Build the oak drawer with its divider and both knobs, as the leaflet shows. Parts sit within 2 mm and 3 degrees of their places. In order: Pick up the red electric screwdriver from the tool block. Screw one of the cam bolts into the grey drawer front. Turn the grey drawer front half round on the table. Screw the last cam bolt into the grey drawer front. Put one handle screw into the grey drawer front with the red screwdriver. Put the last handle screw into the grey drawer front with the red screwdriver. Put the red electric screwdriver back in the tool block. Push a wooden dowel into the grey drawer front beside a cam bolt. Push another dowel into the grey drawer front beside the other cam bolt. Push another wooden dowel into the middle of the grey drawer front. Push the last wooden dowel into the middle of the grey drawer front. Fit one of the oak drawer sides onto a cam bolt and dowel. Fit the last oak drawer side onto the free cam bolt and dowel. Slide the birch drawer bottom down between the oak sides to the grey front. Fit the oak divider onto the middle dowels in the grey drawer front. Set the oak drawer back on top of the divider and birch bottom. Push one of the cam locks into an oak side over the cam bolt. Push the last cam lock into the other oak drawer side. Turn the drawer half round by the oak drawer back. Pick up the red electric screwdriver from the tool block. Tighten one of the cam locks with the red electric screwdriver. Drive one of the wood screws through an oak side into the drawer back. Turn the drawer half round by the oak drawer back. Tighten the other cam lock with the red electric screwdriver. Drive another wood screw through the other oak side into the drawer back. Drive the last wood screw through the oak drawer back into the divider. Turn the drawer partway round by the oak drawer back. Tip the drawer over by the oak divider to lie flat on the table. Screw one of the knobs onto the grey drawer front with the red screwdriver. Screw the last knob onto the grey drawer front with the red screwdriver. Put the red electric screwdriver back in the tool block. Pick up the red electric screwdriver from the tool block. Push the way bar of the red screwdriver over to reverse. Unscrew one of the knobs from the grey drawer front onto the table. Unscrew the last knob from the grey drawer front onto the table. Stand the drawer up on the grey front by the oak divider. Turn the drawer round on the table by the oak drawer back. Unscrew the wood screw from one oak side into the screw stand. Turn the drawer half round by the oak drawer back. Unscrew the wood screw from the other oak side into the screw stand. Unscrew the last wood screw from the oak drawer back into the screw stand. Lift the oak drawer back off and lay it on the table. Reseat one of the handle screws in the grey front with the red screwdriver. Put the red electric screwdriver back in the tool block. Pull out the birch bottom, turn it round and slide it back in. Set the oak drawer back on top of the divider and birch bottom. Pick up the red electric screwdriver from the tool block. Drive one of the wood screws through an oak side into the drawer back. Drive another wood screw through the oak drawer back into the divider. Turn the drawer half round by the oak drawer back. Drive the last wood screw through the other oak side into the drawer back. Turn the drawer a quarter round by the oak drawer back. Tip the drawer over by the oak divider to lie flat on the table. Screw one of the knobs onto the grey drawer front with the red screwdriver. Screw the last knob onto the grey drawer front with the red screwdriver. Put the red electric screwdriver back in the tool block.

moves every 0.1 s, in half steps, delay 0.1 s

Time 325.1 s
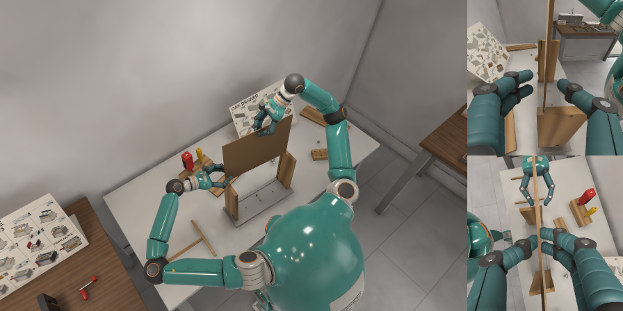C554 R519722442448583479455495589000t500486643i512499643m488499644e599727467 L486767423584529547548501412032t500525646i512476647m488476647e426770324

Le501504504
R500498500
hold
hold
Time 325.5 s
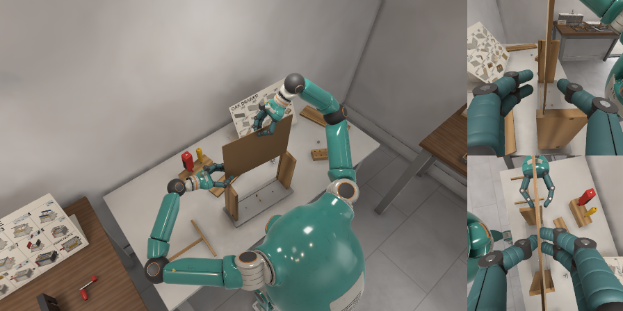C554 R519722442448583479455495589000t500486643i512499643m488499644e600727467 L487768423583529547548501413032t500525646i512476647m488476647e426771325

hold
Rt500530484m500470475 Lt500495500i500506500m500506500
hold
Lt500495500i500506500m500506500
Lt500495500i500506500m500506500
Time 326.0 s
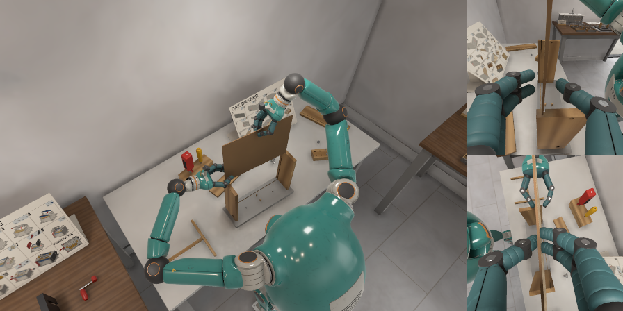C554 R518722442448583479455495589000t500485643i512499643m488499644e599727467 L487768423583529547548501413025t500522646i512480647m488479647e426771325

Lt500495500i500506500m500506500
Lt500495500i500506500m500506500
Lt500495500i500506500m500506500
Lt500495500i500506500m500506500
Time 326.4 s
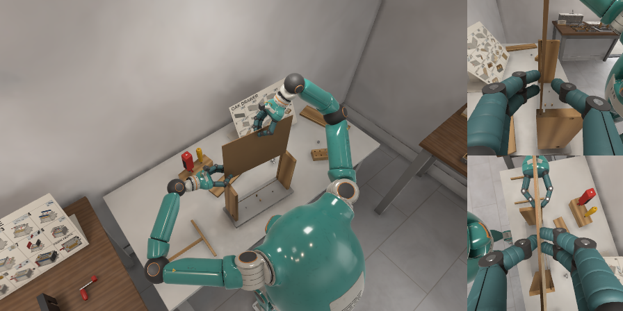C554 R518722442448583479455495589000t500485643i512499643m488499644e599727467 L487768423583529547548501413013t500516645i512486647m488486647e426771325

Lt500495500i500506499m500506499
Lt500495500i500506499m500507499
Lt500495500i500505500
Lt500499500i500501500m500501500
